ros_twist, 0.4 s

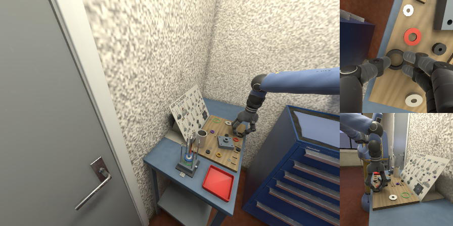R 839 -331 47, 0 2 -100, 6 100 2, 22, tips 0 -22 176, 15 22 177, -15 22 178. Base. Camera 145 11 619, 81 17 -56, 20 -98 -1

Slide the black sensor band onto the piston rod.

twist: {linear: {x: -0.076, y: 0.084, z: 0.113}, angular: {x: -0.02, y: 0.00, z: 0.36}}
gripper: {position: 0.007}
thumb: {thumb_x: 0.000, thumb_y: 0.007, thumb_z: -0.003}
index: {index_x: 0.000, index_y: -0.006, index_z: -0.003}
middle: {middle_x: 0.000, middle_y: -0.005, middle_z: -0.001}
cmd_vel: {linear: {x: 0.000, y: 0.000}, angular: {z: 0.000}}
